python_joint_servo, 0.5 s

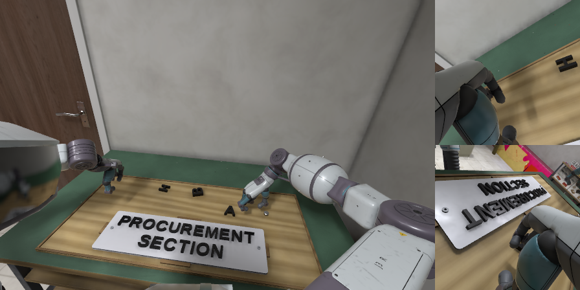R joints 103 63 -93 83 126 -79 -95, 668 -398 53, 1 2 -100, -29 96 2, 28, tips 24 24 133, 25 91 134, 9 54 93. L joints 108 55 -93 115 53 -69 68, 723 204 116, 0 0 -100, -100 -1 0, 28, tips 24 -24 133, 25 -91 135, 9 -54 92. Torso joints 498. Base. Camera 28 -204 689, 89 -4 -46, -2 -100 5
right.servo_j([1.798, 1.101, -1.630, 1.446, 2.207, -1.379, -1.653])
right.gripper.move(0.028)
right.move_thumb(0.024, 0.024, 0.133)
right.move_index(0.025, 0.091, 0.134)
right.move_middle(0.009, 0.054, 0.093)
left.servo_j([1.884, 0.964, -1.630, 2.001, 0.917, -1.208, 1.182])
left.gripper.move(0.028)
left.move_thumb(0.024, -0.024, 0.133)
left.move_index(0.025, -0.091, 0.135)
left.move_middle(0.009, -0.054, 0.092)
torso.move(0.498)
base.move(0.000, 0.000, 0.000)

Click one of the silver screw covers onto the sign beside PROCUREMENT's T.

right.servo_j([1.783, 1.023, -1.644, 1.211, 2.168, -1.611, -2.001])
left.servo_j([1.886, 0.965, -1.629, 2.002, 0.919, -1.209, 1.182])
left.move_thumb(0.024, -0.025, 0.133)
